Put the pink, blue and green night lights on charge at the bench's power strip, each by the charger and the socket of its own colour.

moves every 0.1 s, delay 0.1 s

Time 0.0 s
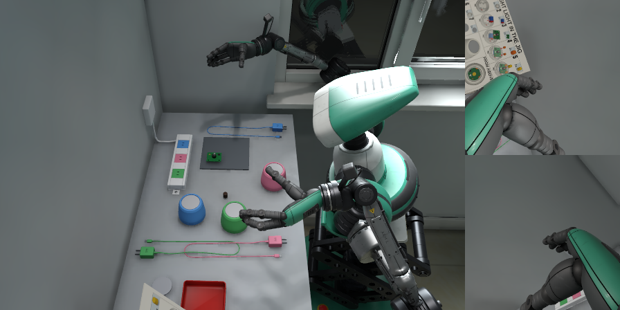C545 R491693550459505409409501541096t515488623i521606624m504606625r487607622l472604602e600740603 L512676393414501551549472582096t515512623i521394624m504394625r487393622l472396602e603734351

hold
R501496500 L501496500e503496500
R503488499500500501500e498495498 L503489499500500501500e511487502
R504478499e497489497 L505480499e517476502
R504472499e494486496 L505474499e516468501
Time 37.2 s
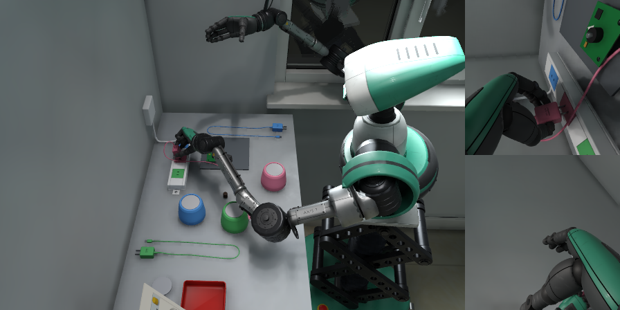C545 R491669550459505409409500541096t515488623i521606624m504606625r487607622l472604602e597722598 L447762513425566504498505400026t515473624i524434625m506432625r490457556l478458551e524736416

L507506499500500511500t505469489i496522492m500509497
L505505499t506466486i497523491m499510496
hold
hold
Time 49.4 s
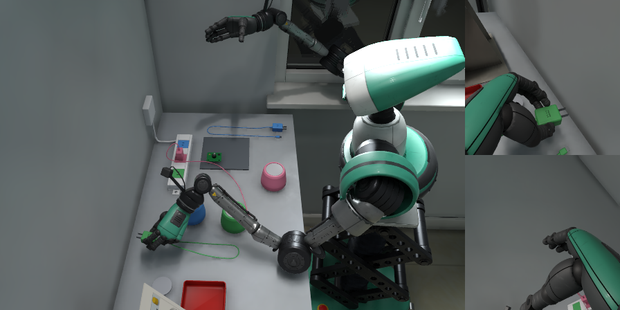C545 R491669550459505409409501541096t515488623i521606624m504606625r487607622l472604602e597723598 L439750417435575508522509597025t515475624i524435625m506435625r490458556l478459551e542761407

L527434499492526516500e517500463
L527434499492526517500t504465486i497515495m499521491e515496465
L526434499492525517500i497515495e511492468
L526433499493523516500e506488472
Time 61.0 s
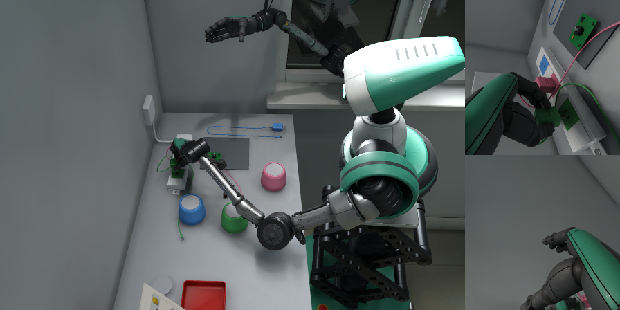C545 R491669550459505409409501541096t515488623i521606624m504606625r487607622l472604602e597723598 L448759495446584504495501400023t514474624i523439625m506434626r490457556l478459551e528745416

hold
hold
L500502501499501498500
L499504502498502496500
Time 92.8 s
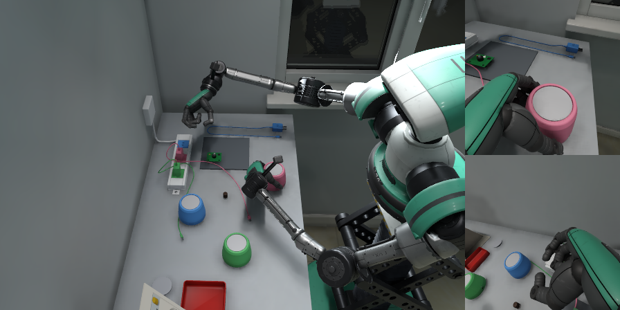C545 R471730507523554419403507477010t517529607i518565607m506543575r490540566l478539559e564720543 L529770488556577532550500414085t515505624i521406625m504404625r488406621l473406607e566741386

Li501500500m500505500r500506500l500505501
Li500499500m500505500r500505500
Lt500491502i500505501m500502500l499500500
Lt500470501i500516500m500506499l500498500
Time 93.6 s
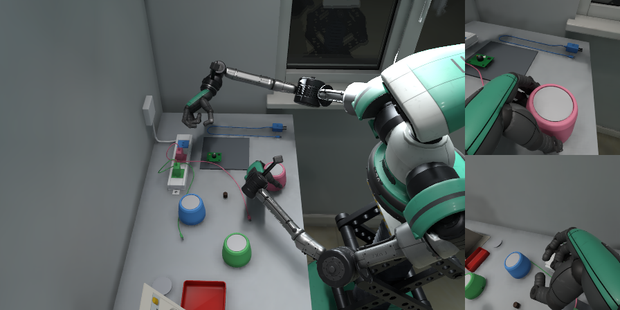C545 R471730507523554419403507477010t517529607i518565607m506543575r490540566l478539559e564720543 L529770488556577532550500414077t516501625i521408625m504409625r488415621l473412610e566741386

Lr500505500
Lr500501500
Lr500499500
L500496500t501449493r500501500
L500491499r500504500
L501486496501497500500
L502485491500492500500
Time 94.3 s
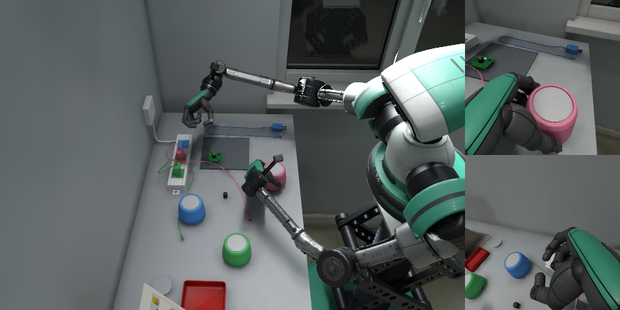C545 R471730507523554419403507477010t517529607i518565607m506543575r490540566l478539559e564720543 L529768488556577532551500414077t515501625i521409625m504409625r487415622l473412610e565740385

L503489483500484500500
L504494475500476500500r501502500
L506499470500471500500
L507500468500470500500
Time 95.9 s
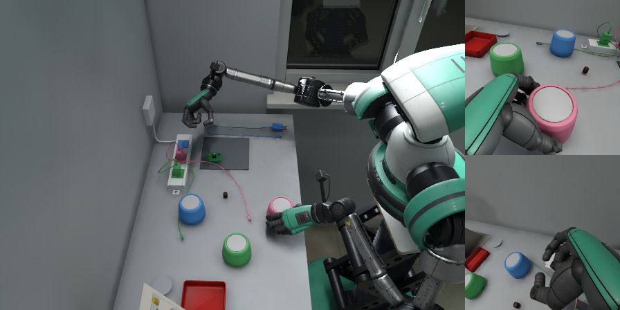C545 R471730507523554419403507477010t517529607i518565607m506543575r490540566l478539559e564720543 L535766444471576558590500544077t515501625i521409625m504409625r487415622l473412610e611761358

L500512498
L500509500500500500500r501503500
Lr500505500
hold
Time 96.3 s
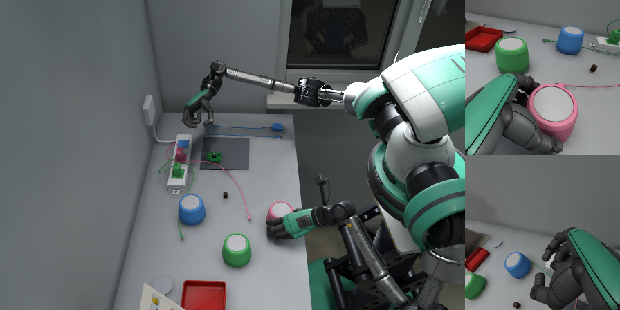C545 R471730507523554419403507477010t517529607i518565607m506543575r490540566l478539559e564720543 L535770443469576557588500547078t515501625i521409625m504409625r488415622l473412610e614762358

hold
L500504500t501462498i499523499m500512499r500502500l500499500
Lt500487501i500508500m500504500r500501500l499500500
Lt500501500i500499500m500499500r500499500l500499500
Li500499500m500499500r500498500
Lt499501500i499498500m500498500r500497500l500497499
Lt499501500i500498500m500498500r500497500l500497499
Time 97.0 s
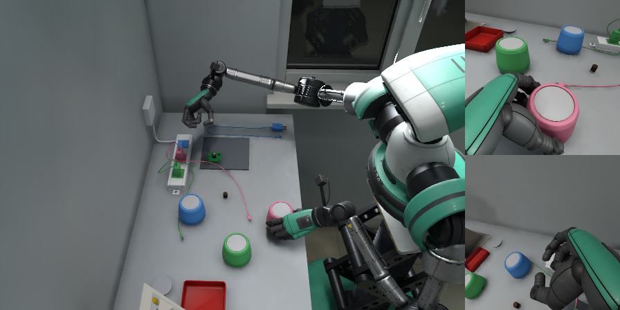C545 R471730507523554419403507477010t517529607i518565607m506543575r490540566l478539559e564720543 L535770443470576557588500547082t516504625i522407625m505407625r487414622l473411609e614762358

Lt499505499i500493500m500493500r500493500l500493497
Lt499506499i500488499m500488500r500484500l500490496
Lt500505499i500491499r500483500
Lt500503499l500492496
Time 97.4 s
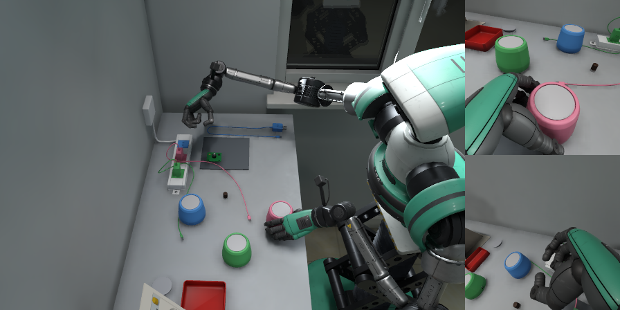C545 R471730507523554419403507477010t517529607i518565607m506543575r490540566l478539559e564720543 L535771443470577557588500547096t515509624i521398625m504399625r487404622l473406607e614762358

Ll499493496
hold
Ll499496498
hold
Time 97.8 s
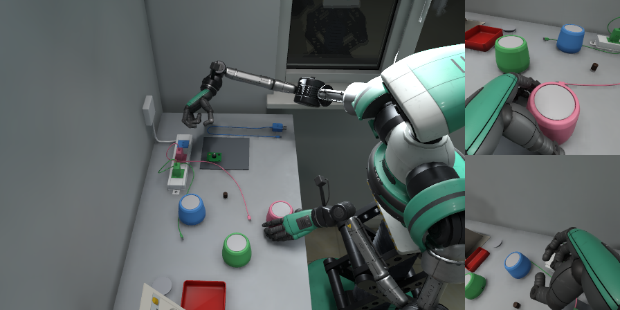C545 R471730507523554419403507477010t517529607i518565607m506543575r490540566l478539559e564720543 L535771443470577557588500547096t515512623i521394624m504394625r487393622l473399604e614762358

hold
hold
hold
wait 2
L499499500500506500500
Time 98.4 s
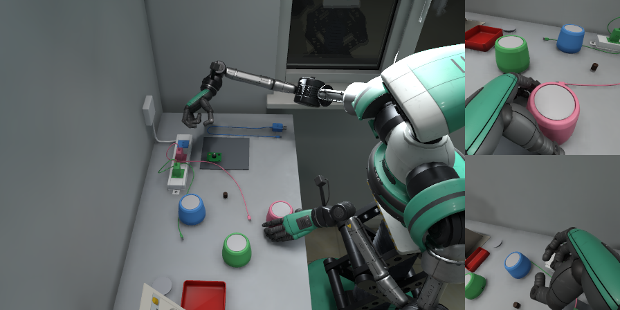C545 R471730507523554419403507477010t517529607i518565607m506543575r490540566l478539559e564720543 L535771443470577557588500547096t515512623i521394624m504394625r487393622l472396602e614762358

L498499500500513500500
L497499499500522500500e484483468
L496500499500528500500
L495499499500532500500
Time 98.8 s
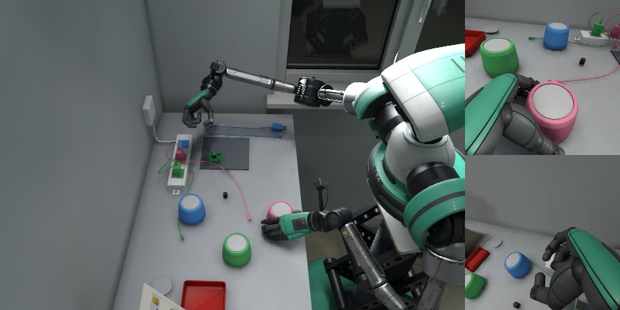C545 R471730507523554419403507477010t517529607i518565607m506543575r490540566l478539559e564720543 L535771444483577562596500526096t515512623i521394624m504394625r487393622l472396602e611759352

L495498500500533500500
L496498500500533500500
L496499500501532500500
L495499500501532500500
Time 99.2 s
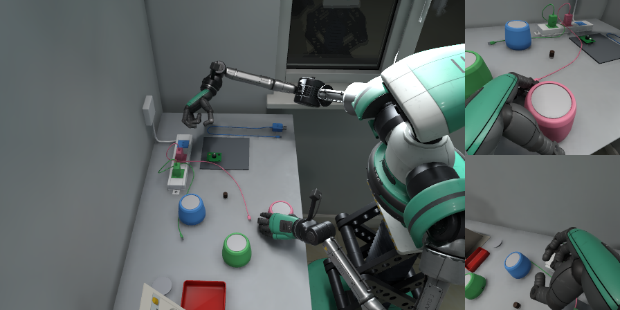C545 R471730507523554419403507477010t517529607i518565607m506543575r490540566l478539559e564720543 L534771444512577562598500481096t515512623i521394624m505394625r487393622l472396602e600747339

L494498500501531500500
L495498500500526500500
L497498501500519500500t500493501i500503501m499503500r500503500l500502501
L499499501500511500500t500491501i500505501m499505500r500505500l500503502
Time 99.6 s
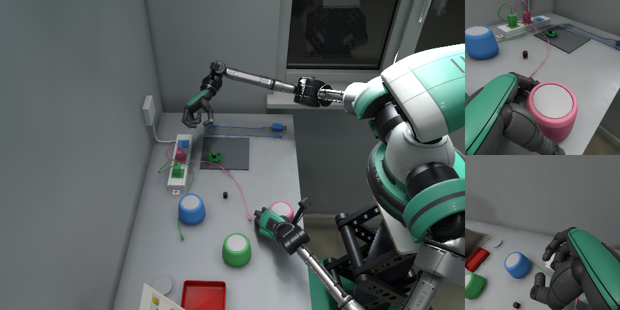C545 R470730507523554419403507477010t517529607i518565607m506543575r490540566l478539559e564720543 L533770443535577553584500445096t515511623i521394624m504394625r487394622l472396602e588737336

Lt500492501m500505500
Lt500494500i500506500m500505500r500504500
Lt500494500i500506500m500505500r500504500l500503502
Lt500495500i500505500m500505500r500504500l500504502
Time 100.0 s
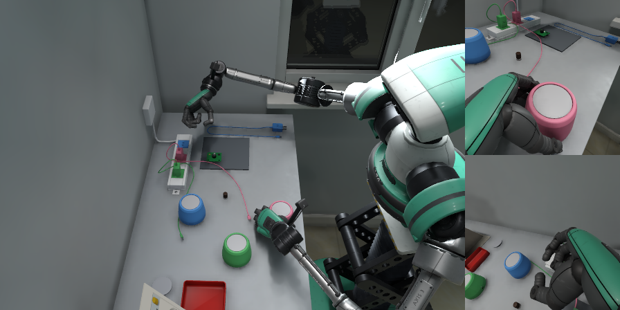C545 R471730507523554419403507477010t517529607i518565607m506543575r490540566l478539559e564720543 L533770443539577551580500440084t515501624i521402625m504401625r487400622l472399604e585737337

Lt500499500i499500500m500505500r500504500
Lt500497500i500502500m500501500r500504500l500503501
Lt500478500i500512501m500504500r500506500l501506502
Lt502458495i500522501m500509500
Lt504446488i499529500m500515500
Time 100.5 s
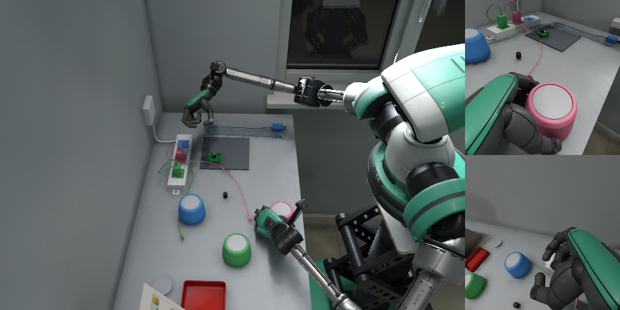C545 R471730507523554419403507477010t517529607i518565607m506543575r490540566l478539559e564720543 L533770443539577551580500440080t515499624i521404625m504404625r488406622l472405607e585737337

Li499530500
Li499533499m501518499r500502500l500501501
Lr500507500
hold
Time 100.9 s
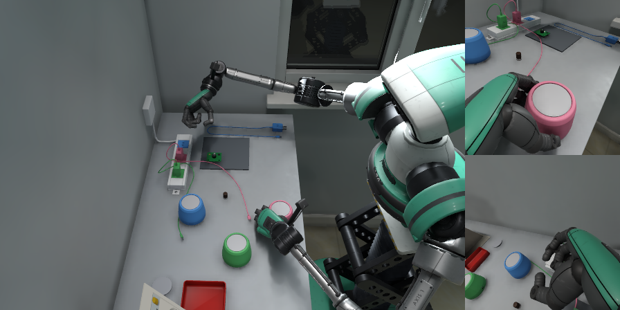C545 R471730507523554419403507477010t517529607i518565607m506543575r490540566l478539559e564720543 L533770443539577551580500440077t516495625i522402625m504403625r487408622l473408608e585737337

L501500500
L501499500500496500500
L502499500500491500500
L503499499500483500500
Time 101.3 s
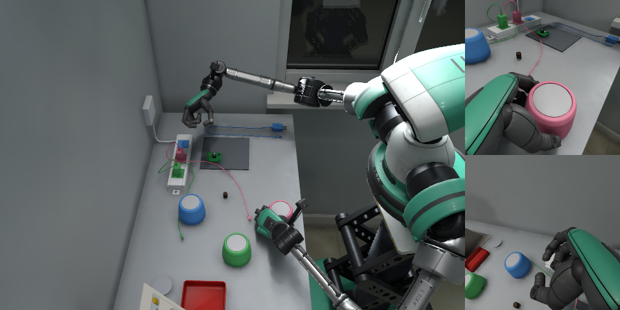C545 R471730507523554419403507477010t517529607i518565607m506543575r490540566l478539559e564720543 L533770443538577552581500441077t516495625i522403625m504403625r487410622l473409608e586737337

L505499499500477500500
L505499499500473500500
L505499500500471500500
L504499500500471500500
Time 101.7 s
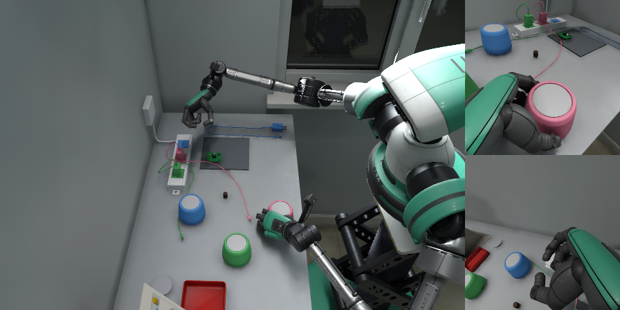C545 R471730507523554419403507477010t517529607i518565607m506543575r490540566l478539559e564720543 L534770443521577560594500467077t516495625i522403625m504403625r487410622l473409608e593740335

L504499500501471500500
L504499500500471500500i498534499r501506500
L505500500500471500500
L505500501500471500500e518525533
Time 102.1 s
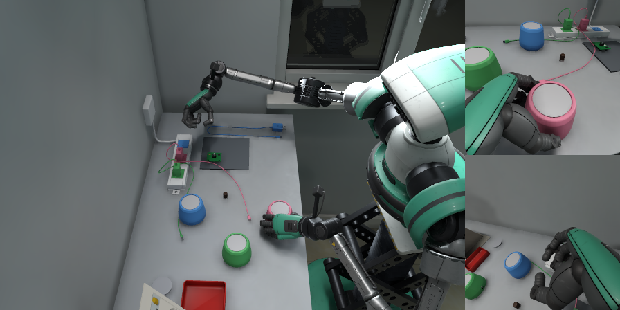C545 R471730507523554419403507477010t517529607i518565607m506543575r490540566l478539559e564720543 L535770443495577564600500507077t516495625i522403625m504403625r487410622l473409608e603751342

L504501501500473499500
L503502501500479500500
L503506501500485499500
L502507501t502449487
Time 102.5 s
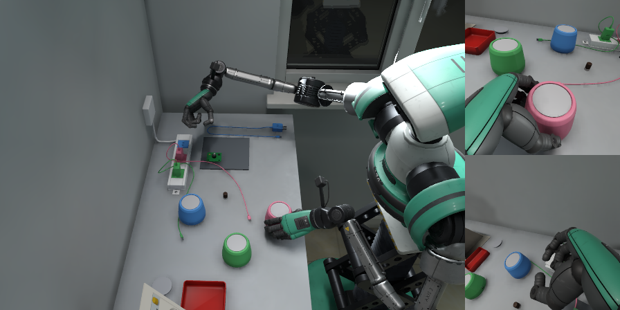C545 R471730507523554419403507477010t517529607i518565607m506543575r490540566l478539559e564720543 L535770443473576558591500542077t516495625i521403625m504403625r487410622l473409609e610759354

L501508501499497499500
L501508500499500499500
hold
hold
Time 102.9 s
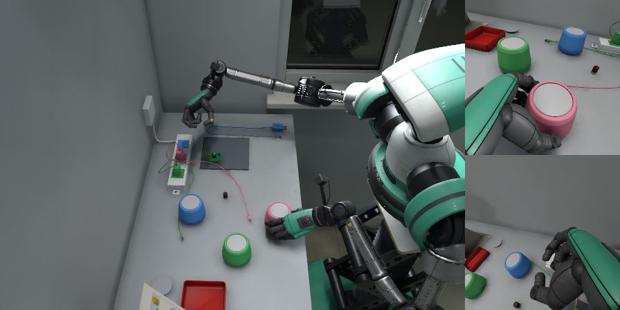C545 R471730507523554419403507477010t517529607i518565607m506543575r490540566l478539559e564720543 L535770443468576556587501549077t517495625i522403625m505403625r488410622l473409609e612761357

R505506492504500501500
R513514482508501503500
R522523471514501505500
R528529463518501506500e533503522
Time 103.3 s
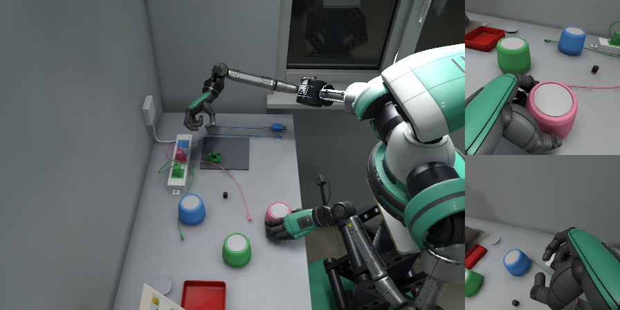C545 R473732504522558422403506478010t517529607i518565607m506543575r490540566l478539559e568722545 L535770443468576557587501548077t517495625i522403625m505403625r488411622l473409609e612761357

R532533458520501507500
R533535457520501506500
R532534457520500506500
R532534457520500506500
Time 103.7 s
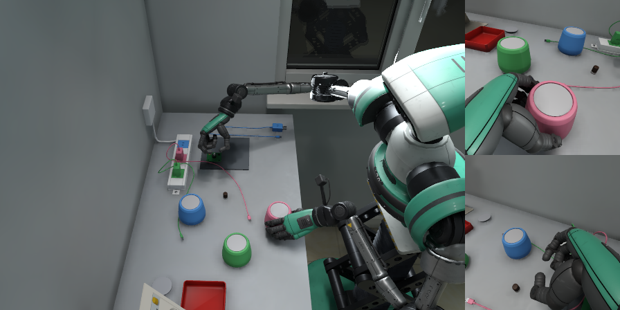C545 R485746489514579440402503481010t517529607i518565607m506543575r490540566l478539559e580722553 L535770443468576557587501549077t517495625i522403625m505403625r488411622l473409609e612761357

R532535457520500506500 Lt500449487r501506500
R532535457521501505500
R531535457521501505500
R529533458520501505500
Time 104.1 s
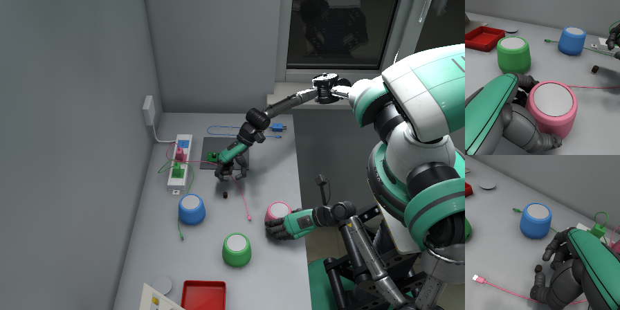C545 R498761473508593465402501481010t517529607i518565607m506543575r490540566l478539559e581725552 L535770443468576556587501549077t517495625i522403625m505403625r488411622l473409609e612761357

R524527465517500504500
R517519475513500503500
R509511487
R503504496503500500500
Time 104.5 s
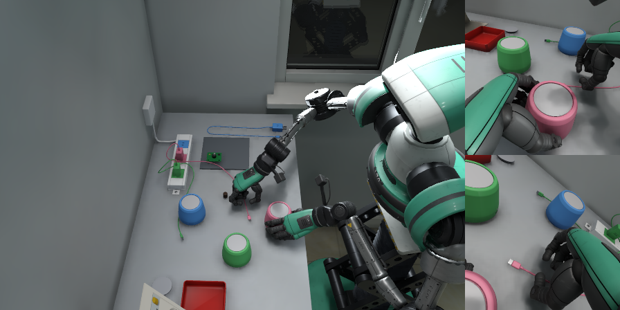C545 R508773459502599488402500482010t517529607i518565607m506543575r490540566l478539559e576735543 L535770443468576557587501549077t517495625i522403625m505403625r488411622l473409609e612761357

R500501500501500500500
hold
R499500500 Lt499449487
hold
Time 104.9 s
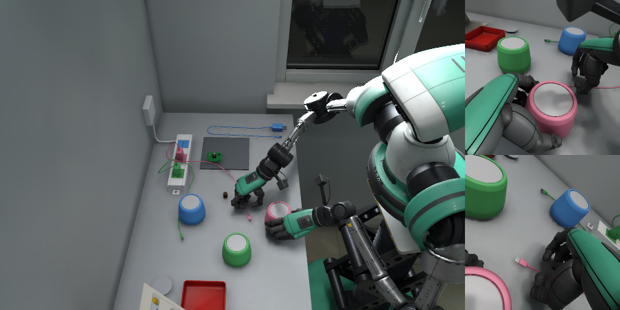C545 R509774458501600490402500482010t517529607i518565607m506543575r490540566l478539559e575736541 L535770443468576557587501549077t517495625i522403625m505403625r488411622l473409609e612761357

hold
hold
R499500500
hold
R499500500
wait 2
R500506495
R501512491499501499500
R501514491
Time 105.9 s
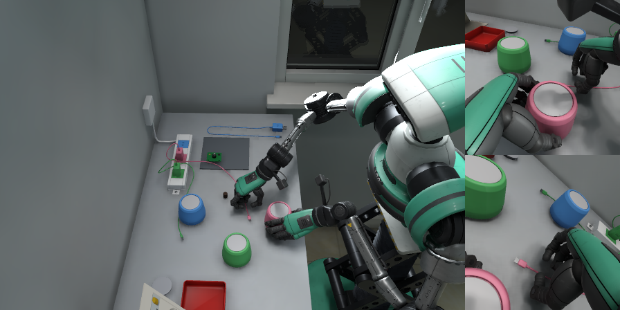C545 R509774458501600490402499482010t517529607i518565607m506543575r490540566l478539559e575736541 L535770443468576556587501549077t517495625i522403625m505403625r488411622l473409609e612761357

R500512495
R500510498
R500509500 Lt498449487r501506500
hold
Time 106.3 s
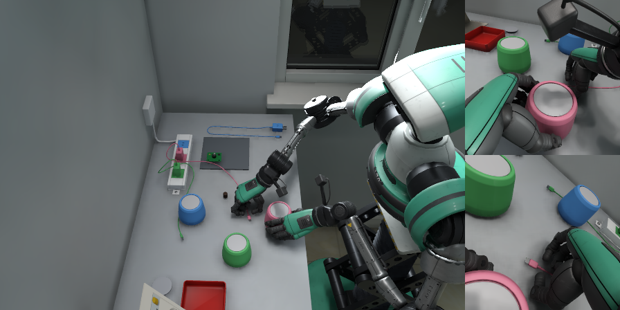C545 R509779455502599489401500483010t517529607i518565607m506543575r490540566l478539559e576739539 L535770443468576557587501549077t517495625i522403625m505403625r488411622l473409609e612761357

R499503501
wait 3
R499504501t500502501i500498501
Rt500505500i500496500
Ri500495500
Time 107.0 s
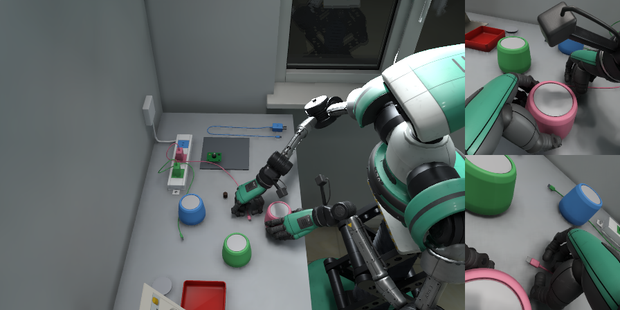C545 R509780455502599489402500483009t518529606i518564608m506543575r490540566l478539559e576739539 L535770443468576557587501549077t517495625i522403625m505403625r489410622l473409609e612761357

Ri501495500
Ri501496501
Rt500502501i501496501
Rt500502501i500496501
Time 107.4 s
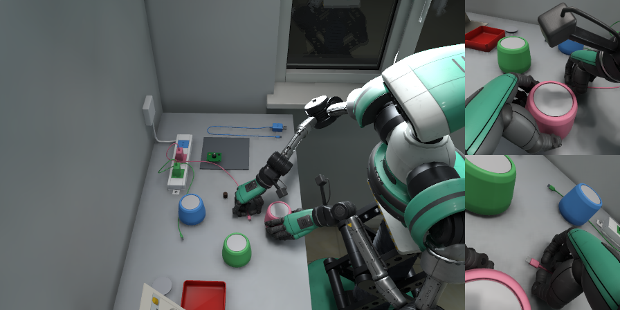C545 R509780455502599489401500483001t518534606i519558607m506543575r490540566l478539559e576739539 L535770443468576557587501549077t517495625i522403625m505403625r489411622l473409609e612761357

Rt500503501i500496501
Ri500496500
Rt500503500i500497500
hold
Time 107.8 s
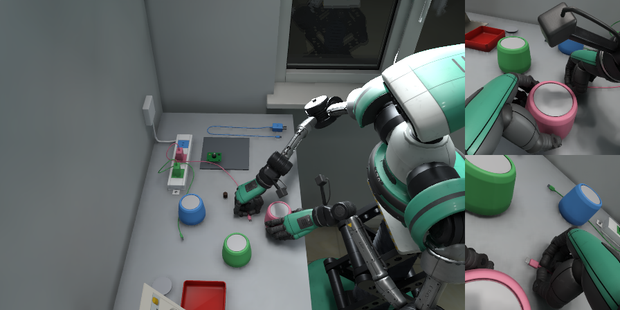C545 R509780455502599489401500483000t518537606i519553607m506543575r490540566l478539559e576739539 L535770443468576557587501549077t517495625i522403625m505403625r489411622l473409609e612761357

Rt500499500i500499500
Rt500501499i500497499m500500498r500500498l500500499
Rt500502499i501496499m500500497r500500497l501500497
Rm500500497
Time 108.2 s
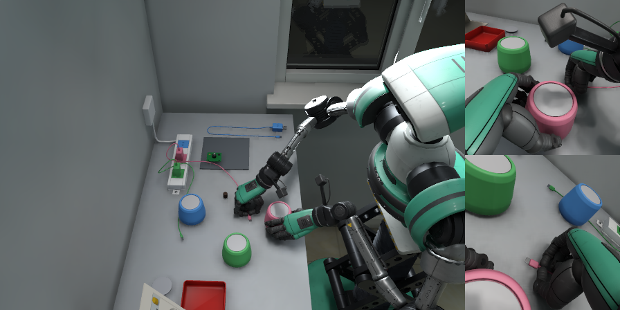C545 R509780455502599489401500483000t518537605i519552607m506543573r490540565l478539558e576739539 L535770443468576557587501549077t517495625i522403625m505403625r489411622l473409609e612761357

Rt500503499m500500497r500500497l501501497
Ri500497499m500500497r500500497
Rm500500497l500500498
Rm500500497r500500497l500500498 Lt497449487
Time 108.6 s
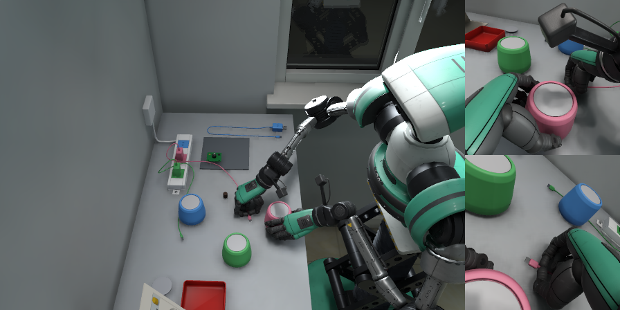C545 R509780455502599489401500483000t518537605i519551607m507543569r491540561l479540555e576739539 L535770443468576557587501549077t517495625i522403625m505403625r489411622l473409609e612761357

Rt501506498i501495498m500500497r499501498l500501498
Ri501494497m500501499l500501500
R500503501t500507497m500500501r500501501l500500501
R500502500t501508496i502493496m500500502l500499502
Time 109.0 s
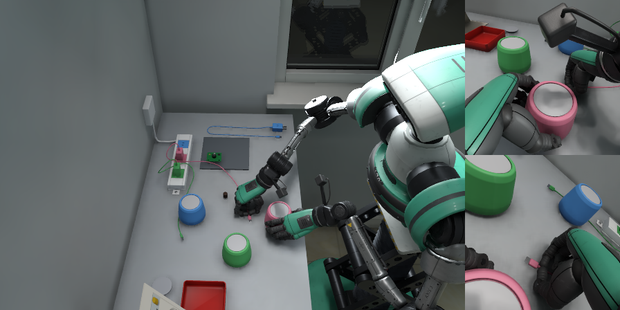C545 R509780455502599489401500483000t518538605i519551607m507544567r490541559l479541553e576739539 L535770443468576557587501549077t516495625i522403625m505403625r489410622l473409609e612761357

R500501501r500500501
R500498501t501509496i502492495
R500494501t501510495i502491495
R499491500i502490494
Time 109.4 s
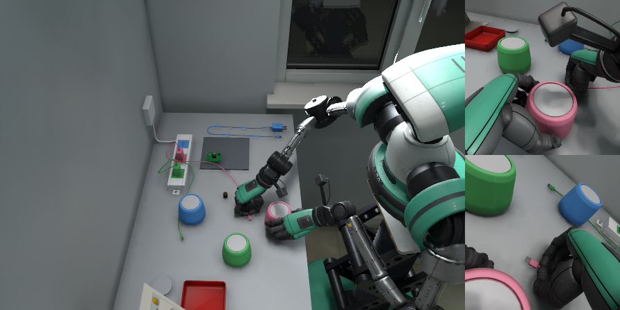C545 R509780455502599489401500483000t518538606i519551607m507544568r490541561l478540555e576739539 L535770443468576557587501549077t516495625i522403625m505403625r489410622l473409609e612761357

R499490500t501511494m500500499l501500499
Rt501512494i502489493m500501498r500501498l500501498
R500497500t501513493i502488492m500500497
Rm500500497r500501498l500501498
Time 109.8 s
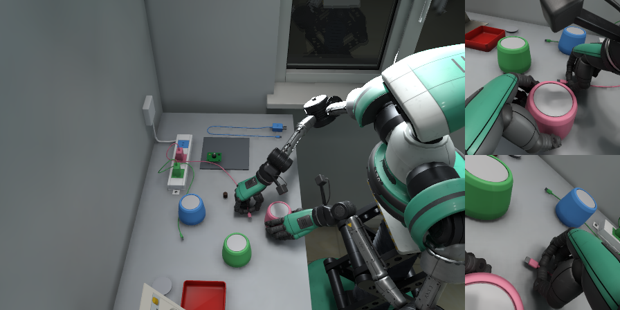C545 R509777456502599489401500483000t518538606i520551608m507544567r490541559l478540554e575738539 L535770443468576557587501549077t516495625i522403625m505403625r489410622l473409609e612761357

Rt502514491i503486490m500501498r500501498
hold
R502499505498496499500
R506496512494492499500m500500499r499501498l500501499
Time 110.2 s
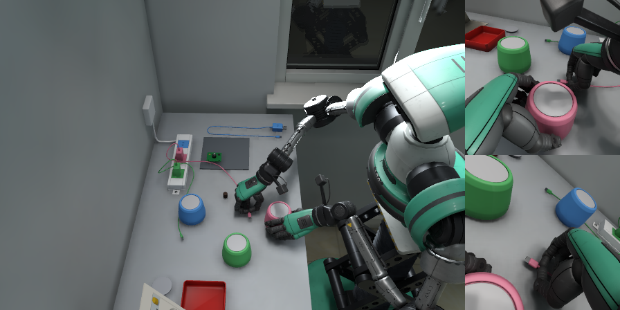C545 R509776456502599489402500483000t518538606i519551608m507545564r490542557l478541552e575738539 L535770443468576557587501549077t516495625i522403625m505403625r489410622l473409609e612761357

R512492519490487497500t502516490i503485489
R517490523487483496500
R518494523485482495500
R516502521484483494500t503518488i504483487
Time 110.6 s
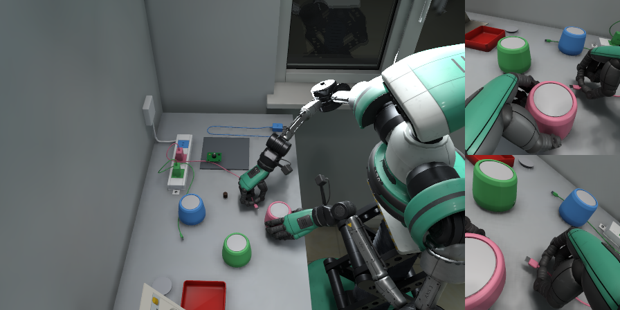C545 R515773463509597476407500464000t518538606i519551608m507545563r489543556l478542551e582730550 L535770443468576557587501549077t516495625i522403625m505403625r489410622l473409609e612761357

R511510517487487494500t503519488
R505514513490491495500t503519487i504482486r500500501
R502511507494495497500t503520487m500500501l501499501
Rt503519488
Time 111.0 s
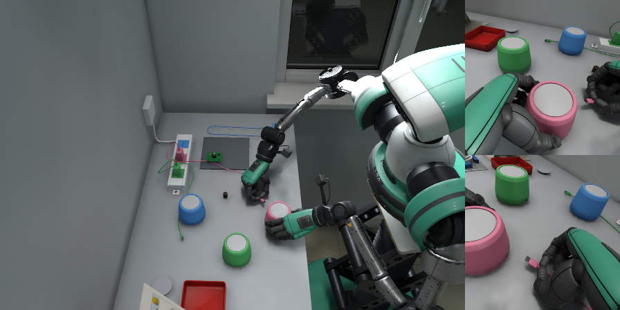C545 R520777469521591463414499449000t518538606i519551608m507545563r489543556l478542551e589720558 L535770443468576557587501549077t516495625i522403625m505403625r489410622l473409609e612761357

Rt502515491i503486490m500500499r500500499l500500499
hold
hold
hold
R500500499
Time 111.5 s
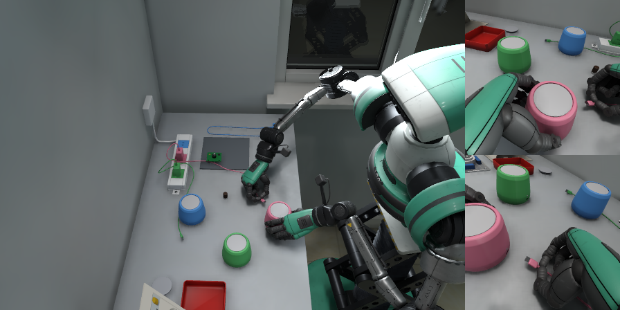C545 R520777469522590462414499448000t518538607i519551608m507545562r490543556l478542551e589720558 L535770443468576557587501549077t516495625i522403625m505403625r489410622l473409609e612761357

hold
hold
hold
R500500496507498503500
R501499492514496507500
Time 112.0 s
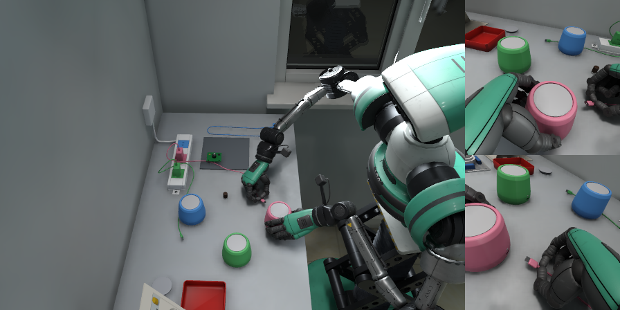C545 R520778469522590463415499448000t518538607i519551608m507545562r490543556l478542551e589720558 L535770443468576557587501549077t516495625i522403625m505403625r489410622l473409609e612761357

R502498489517495510500t502516490i503485489
R501498489517495510500t502515491i503486490
R502499490515496509500
R502499491513497508500
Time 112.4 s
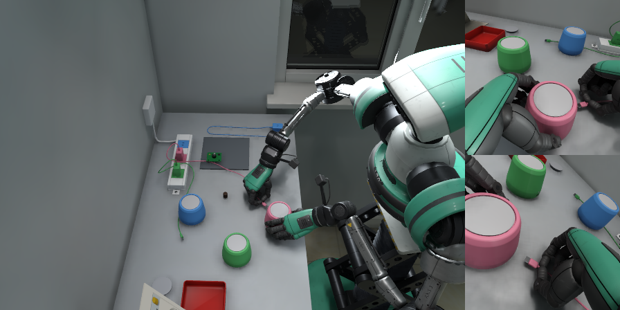C545 R520777465511598486418501442000t518538607i519551608m507545562r490543556l478542551e585724555 L535770443468576557587501549077t516495625i522403625m505403625r489410622l473409609e612761357

R503500492
R503500493503499502500
hold
hold
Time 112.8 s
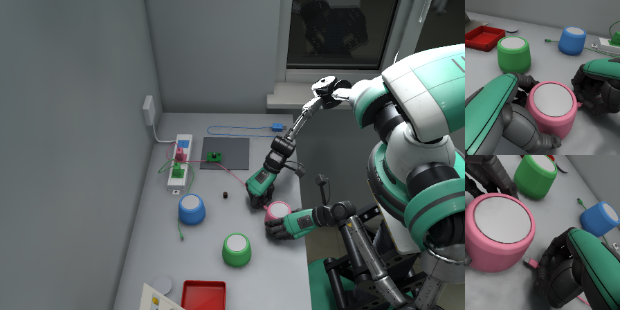C545 R521777463505600496420502441000t518538607i519551608m507545562r490543556l478542551e583727552 L535770443468576557587501549077t516495625i522403625m505403625r489410622l473409609e612761357

hold
R500500499500501499500
R501500498
R502500497
R502500497
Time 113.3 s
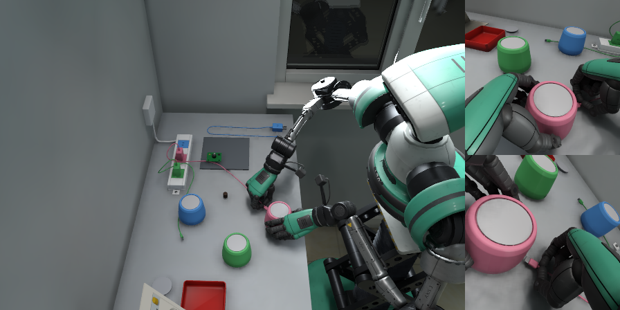C545 R521777462506600496419502441000t518538607i519551608m507545562r490543556l478542551e583728552 L535770443468576557587501549077t516495625i522403625m505403625r489410622l473409609e612761357

R502500497
R502500497
R503499496 L500508501
R504499495t503518488i504483487 L500508502
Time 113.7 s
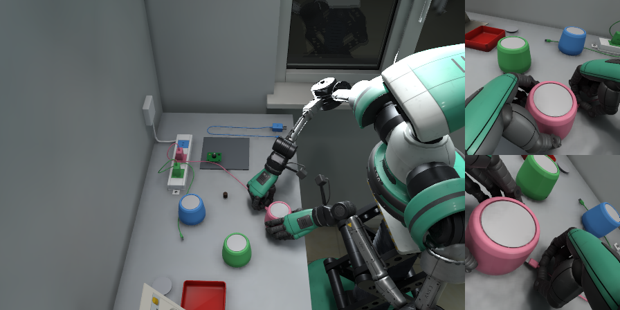C545 R522777462506600496419502441000t518538607i519551608m507545562r490543556l478542551e583728551 L535770443468576557587501549077t516495625i522403625m505403625r489410622l473409609e612761357

Rt503520486i505481485
Rt503523483i505479482
Rt504525481i506477479
Rt505527478i507475476
